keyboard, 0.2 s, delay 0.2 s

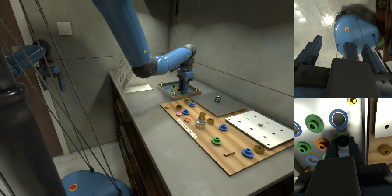R 219 346 779, 0 100 0, 38 0 -93, 27. L -526 331 752, 0 100 0, 100 0 -9, 94. Base. Camera 377, 1 46 89, 100 -1 0

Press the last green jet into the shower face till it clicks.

R> d1 r25 s12 z3
